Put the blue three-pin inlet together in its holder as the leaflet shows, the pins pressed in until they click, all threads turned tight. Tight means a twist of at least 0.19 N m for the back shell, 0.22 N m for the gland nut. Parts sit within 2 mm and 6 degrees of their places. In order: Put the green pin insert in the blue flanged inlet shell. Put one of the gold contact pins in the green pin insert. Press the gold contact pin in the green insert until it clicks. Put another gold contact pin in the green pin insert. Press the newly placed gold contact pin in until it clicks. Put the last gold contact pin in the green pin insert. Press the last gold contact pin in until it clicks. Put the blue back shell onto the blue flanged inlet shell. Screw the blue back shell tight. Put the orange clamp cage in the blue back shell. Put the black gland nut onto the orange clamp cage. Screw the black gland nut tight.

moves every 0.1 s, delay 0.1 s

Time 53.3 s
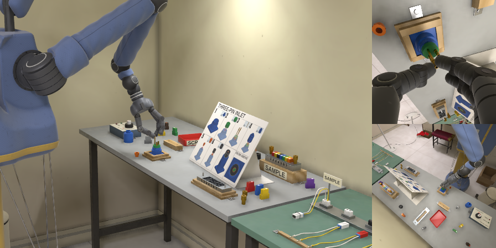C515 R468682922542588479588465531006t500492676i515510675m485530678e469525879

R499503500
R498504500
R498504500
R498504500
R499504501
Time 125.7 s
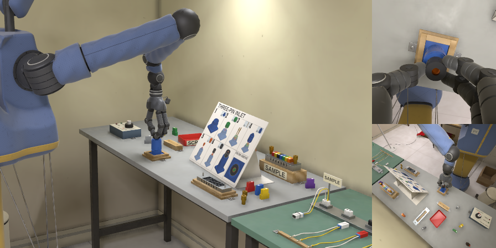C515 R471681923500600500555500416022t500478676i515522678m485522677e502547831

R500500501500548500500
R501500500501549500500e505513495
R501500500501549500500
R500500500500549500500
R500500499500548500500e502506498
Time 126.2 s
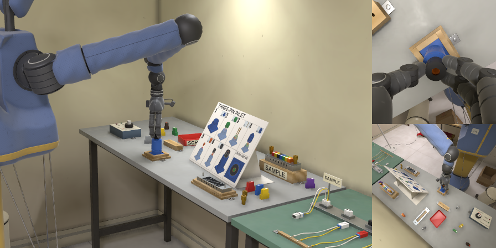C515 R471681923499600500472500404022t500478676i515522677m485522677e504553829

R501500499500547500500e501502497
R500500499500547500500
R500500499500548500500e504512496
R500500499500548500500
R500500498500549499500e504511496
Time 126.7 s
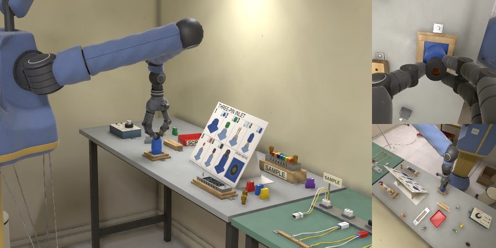C515 R472681923499600500414500450022t500478676i515522677m485522677e505555828

R499500498500549499500
R499500498500549500500e503510496
R499500498500548500500
R499500498500548500500
R498500498500549499500e503511498
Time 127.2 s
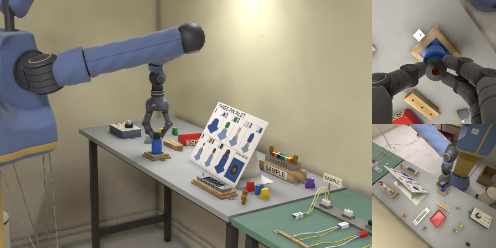C515 R472681922500600500409500541022t500478676i515522677m485522677e507561826

R497500499500549500500
R497500499500548500500
R498500499500547500500e501504499
R498500499500547499500e499498502
R497500499499547500500
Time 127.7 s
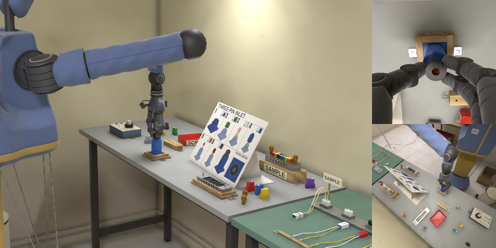C515 R471682922500600500471500596022t500478676i515522677m485522677e507563826

R497500500500547500500e499498502
R498500500500547500500e497489503
R497500500500542500500e494480506
R497500500500536500500e495484505
R498500500500523500500
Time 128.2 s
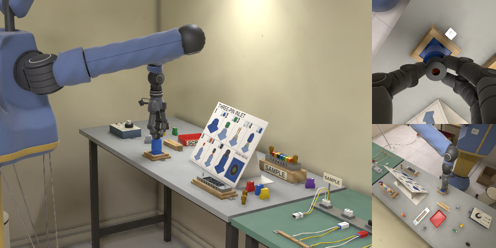C515 R471682922500600500549500587022t500478676i515522677m485522677e505556828

R498500499500510500500
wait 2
R498499500500500500500
hold
R499499500
hold
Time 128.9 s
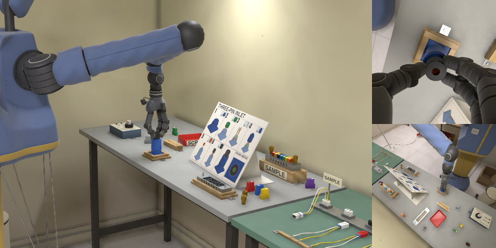C515 R470682922500600500562500579022t500478676i515522677m485522677e505556827

hold
Rt500510497i500491498m500492498
R498500500499498500500t500501500i500499500m500499500
R499500500499496500500t500499500i500501500m500501500
R499500500500492499500t500497500i500502500m500503500
R499500499500481499500t500497500i500503500m500503500
R499499499500470500500e499496499
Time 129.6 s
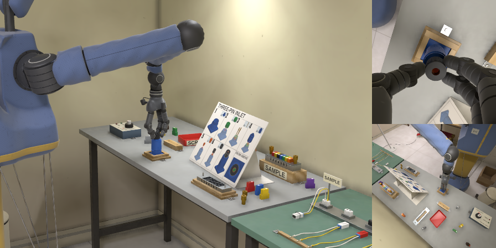C515 R471682922500600500554500584027t500475676i515525678m485525678e505556828

R500498500500460500500
R500497500500454500500i500500499e498491499
R500498500500451500500t500499500i500501500
R500498501500450500500t500498500m500501500e497491502
R500499500500450500500
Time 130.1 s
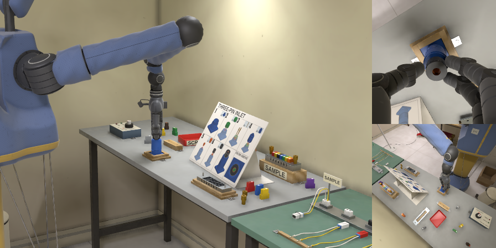C515 R471682922500600500489500599031t500473676i515527678m485526678e504552828

R500498501500451500500t500498500i500501500m500501500e496490503
R500499501500451500500m500501500
R500498501500450499500e496490503
R499498501500450499500
R499498501500450500500e495490505
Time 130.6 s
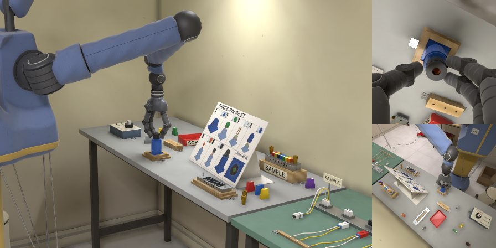C515 R472682922500600500411500546034t500471676i515528678m485528678e501545830

R499498502500451500500
R499498502500451500500e494488506
R498498502500450500500
R498498501500450499500
R498498501500451499500e494489506
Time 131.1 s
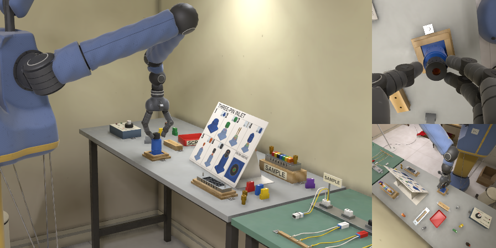C515 R472681923499600500408500460035t500471676i515528678m485528678e498539833

R498499500499451500500
R498498501500450500500
R498498501500450500500e494490505
R497498500500450500500
R497498500500451500500e492488508
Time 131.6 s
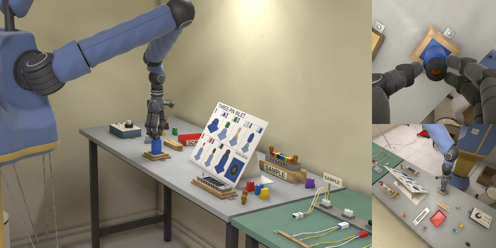C515 R471681923500600500465500406035t500471676i515528678m485528678e495534835

R497499500500451500500
R498499500500450499500
R497499500500450500500e492489507
R498498499500452500500
R498498499500458500500e505507496
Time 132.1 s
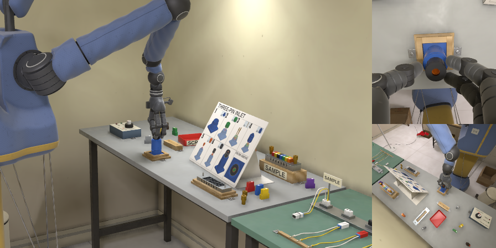C515 R471681923500600500559500419035t500471676i515528678m485528678e490525840

R498499499500466500500e517525487
R499500499500480500500e515524489
hold
hold
R497498501500500500500
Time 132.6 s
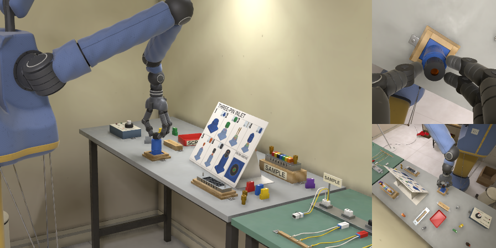C515 R471681923500600500586500449035t500471676i515528678m485528678e494532837

hold
hold
hold
hold
Rt500504500i500495500m500496500e504507498
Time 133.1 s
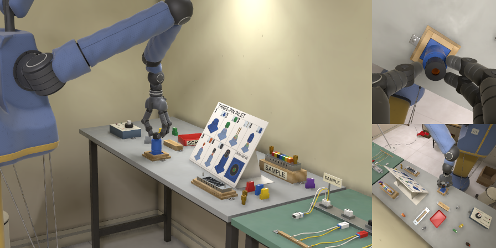C515 R470681923500600500586500449035t500471676i515528678m485528678e494532836

Re507511496
Rt500504500i500495500m500496500e508514495
R499498500500501500500t500504500i500495500m500495500e508514494
R498499500t500499500i500495500e507515496
R499500500t500503499i500497499m500498499e507515496
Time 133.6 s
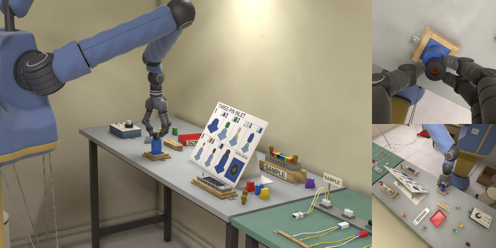C515 R470681923500600500586500448026t500475676i515523678m485523678e497537834

R498500500500501499500t500512496i500492497m500492497e507515497
R498501500500504499500t500520492i500486494m500487495e507515497
R499501500500510500500t500521492i500484494m500485495e506513497
R499500500500517500500t500520492i500483494m500484494
R499500500500526500500
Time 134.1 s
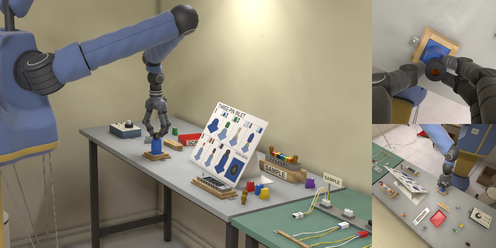C515 R470682923500600500582500443022t500477675i515521677m485522677e500542833

R499501501500535500500
R500500501500542500500
R500500501500547500500e505512497
R500500500500549500500
R501500500500549500500
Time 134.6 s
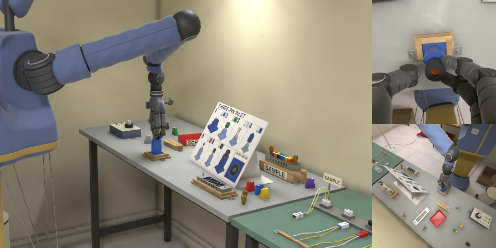C515 R471682923500600500524500403022t500477675i515521677m485522677e502548831

R501500500500548500500e505513495
R501500499500548500500
R500500499500548500500
R500500499500547500500e503506496
R500500499500547499500e501501499
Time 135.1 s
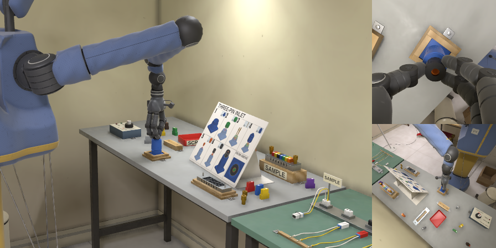C515 R472682923499600500442499419022t500477675i515521677m485522677e504553829

R500500499500548499500
R500501499500549500500e504510495
R500501499500549500500
R500500498500548500500
R500500498500548500500e504512495
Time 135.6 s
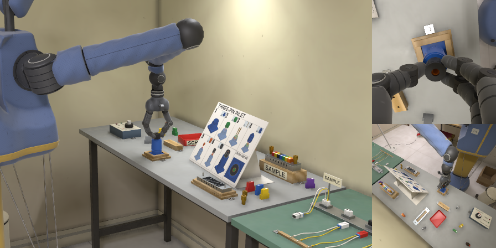C515 R472682922499600500402499482022t500477675i515521677m485522677e505555828

R500501498500549499500
R499501499500549499500
R498501499500549500500e503511497
R499501499500549500500
R498500499500549500500
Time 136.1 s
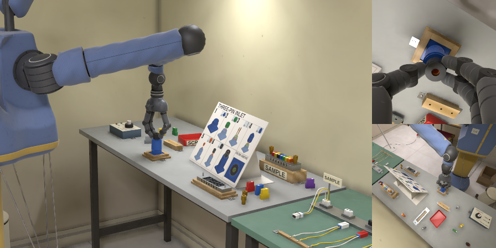C515 R471682922499600501428499570022t500477675i515521677m485522677e507561825

R498500499500548499500e502510499
R498500499499548499500
R498501499499547500500e500502502
R498501499500546500500e498492502
R498500499500546500500e498493502
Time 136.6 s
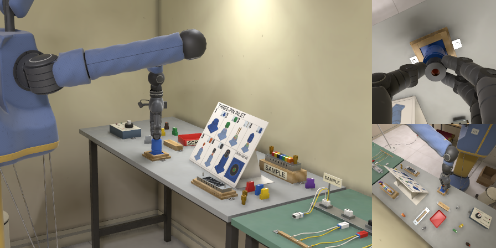C515 R471682922500600500505500600022t500477675i515521677m485522677e507562826

R498500500500542500500e498494502
R498501500500536500500
R499500499500524500500
R499500499
hold
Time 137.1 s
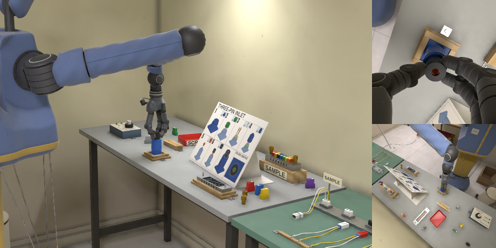C515 R471682922500600501560500580022t500477675i515521677m485522677e507561826

hold
R499499500500500500500
hold
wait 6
Rt500517494i500486495m500487496
R499500500499499499500t500507498i500494499m500494499
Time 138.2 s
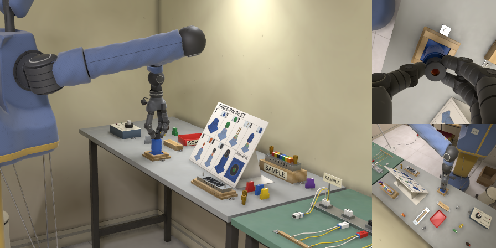C515 R471682922500600501561500580022t500477675i515521677m485522677e507561825

R499501499499497499500t500499500i500501500m500501500
R499501499499492500500t500498500i500502500m500502500
R499500499500482500500t500497500i500503500m500503500
R499500499500470500500m500503500
R499499500500460500500e498493501
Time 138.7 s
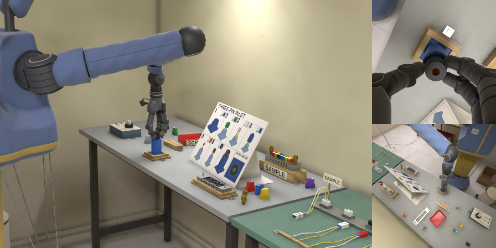C515 R471682921500600500539500592029t500473676i515526678m485525678e507561826

R500498500500454500500
R500497500500451499500
R500497500500450499500i500499499e497490502
R500498501500450500500
R500498501499451500500
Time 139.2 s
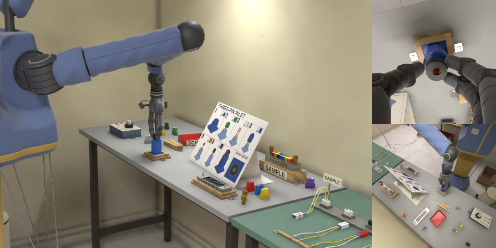C515 R471682922500600500455500589030t500473676i515526678m485526678e505555827

R500498501500451500500e497492503
R500498501500450500500
R499498501500450500500
R499498501500450500500e496491504
R499498502500450500500
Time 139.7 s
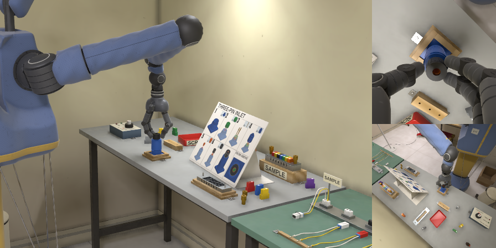C515 R472682922499600500402499521030t500473676i515526677m485527678e503550829

R499498502500451499500e495489505
R499498501500451499500
R498498501500450500500e496491504
R498498500500450500500
R498498501500450500500e495489505
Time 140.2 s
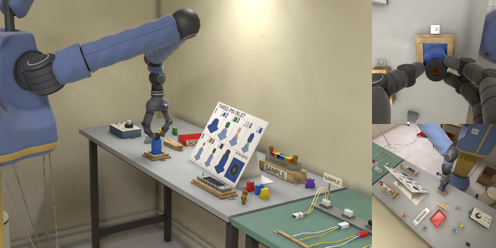C515 R472682923500600500422500437030t500473676i515525677m485527678e501544831

R498498501500451500500
R497498501500451500500i500502501e494489506
R498499500500451500500t500498500m500501500
R497498500500450500500e494489506
R497499500500450500500i500501500
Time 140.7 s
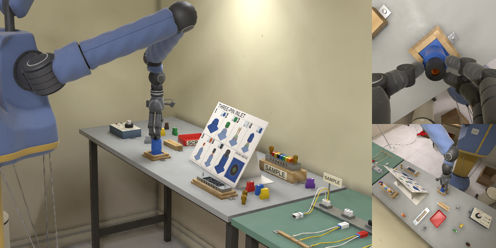C515 R471682923500600499500499400033t500472676i515527678m485527678e497538834

R497498500500450499500t500499501i500501500e494489505
R498499499500451500500
R497498500500452500500
R498499500500457500500e504507497
R498499499500465500500e513523490
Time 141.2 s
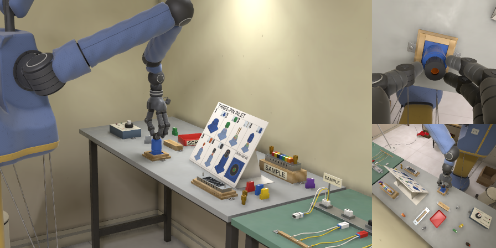C515 R471681923500600500576500435034t500471677i515528678m485527678e495534836

R499499499500480500500e513524490
hold
hold
hold
R498499500
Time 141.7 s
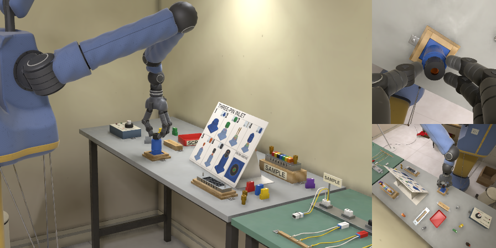C515 R471681923500600500586500449034t500471677i515528678m485527678e498539833

hold
hold
R499499499
hold
hold
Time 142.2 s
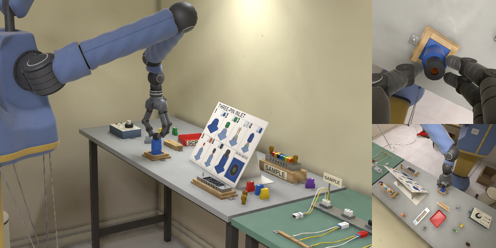C515 R471682922500600500586500449034t500471677i515528678m485527678e498539833

hold
Rt500506500i500495500m500496501
hold
Rt500506500i500495500m500495500
R499499500t500499500i500495500m500494500
R499500500500501500500i500499500m500494500
Rt500507498i500497499m500497499
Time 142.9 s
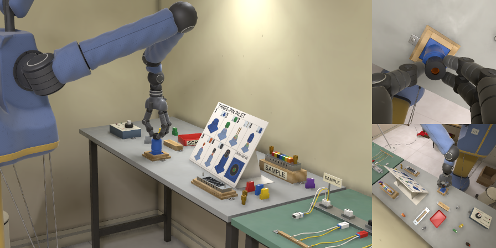C515 R471681922500600500586500449026t500473677i515523679m485522679e498539833

R498500500500502500500t500517495i500492497m500493497
R498501500500503500500t500520493i500489496m500490496
R499501500500509500500i500488496m500489496
R500501500500517500500t500519492i500486495m500487495
R500501500500527500500t500521492i500485495m500485495
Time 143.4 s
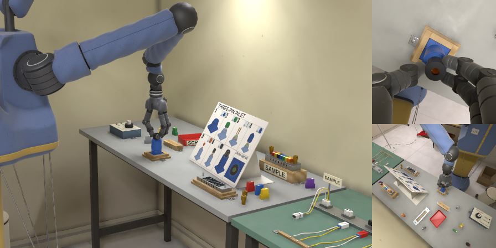C515 R471682923500600500580500441022t500477677i515522678m485521678e499541833

R500501500500536500500t500523491i500483494m500484494e505511497
R500501500500543500500
R499501500500547500500
R500501500500549500500e506514496
R500500500500550500500
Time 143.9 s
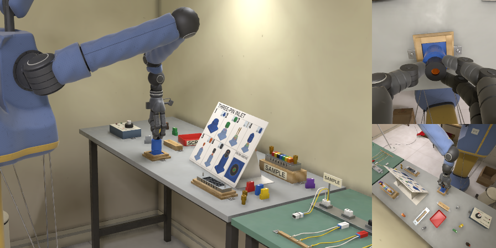C515 R471682923500600500523500403022t500477676i515522678m485521678e501546831

R500500500500549500500
R500501499500549500500e505514497
R500500499500549500500
R500500499500550500500
R500501499500550500500e504513497
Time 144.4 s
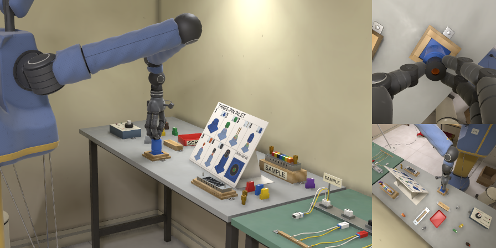C515 R471682923499600500441500420022t500477676i515522678m485521678e504552829

R499501499500549500500
R499500499499549500500
R499500499500550500500
R499501499500550500500e504512496
R499500499500549499500
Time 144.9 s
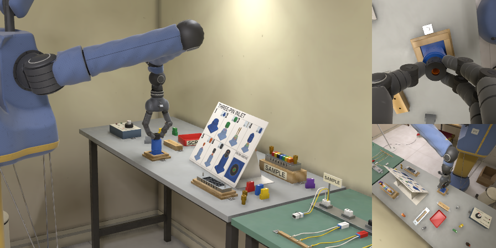C515 R471682922499600500400499495022t500477676i515522678m485521678e506557827

R499500499500549500500
R499500499500549500500e503512497
R499500499500549500500
R498500499500548500500e501507500
R498500499500543500500e498494502
